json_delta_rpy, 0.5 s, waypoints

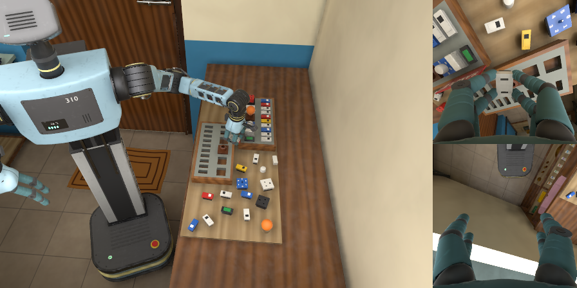R 380 -130 427, 0 0 -100, 0 100 0, 112, tips 19 -66 131, 19 66 131, -19 66 131, -19 -66 131. L 107 567 142, -7 1 -100, 67 -74 -6, 21, tips 19 18 129, 19 -19 131, -19 -19 131, -19 18 130. Base. Camera 926 226 1132, -62 20 -76, 30 95 0

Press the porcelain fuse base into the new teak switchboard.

{"right": {"position": {"x": -0.3, "y": -0.3, "z": 0.2}, "rotation": {"roll": 0.0, "pitch": -0.1, "yaw": 0.0}, "index": {"index_x": 0.0, "index_y": -0.1, "index_z": 0.0}}, "left": {"position": {"x": -118.8, "y": -0.6, "z": -50.9}, "rotation": {"roll": 0.5, "pitch": 2.3, "yaw": 25.1}, "grip": 0.05, "thumb": {"thumb_x": 0.0, "thumb_y": -28.8, "thumb_z": -15.9}, "index": {"index_x": 0.0, "index_y": 45.0, "index_z": -33.0}, "middle": {"middle_x": 0.0, "middle_y": 44.0, "middle_z": -32.0}, "ring": {"ring_x": 0.0, "ring_y": -42.8, "ring_z": -29.9}}}
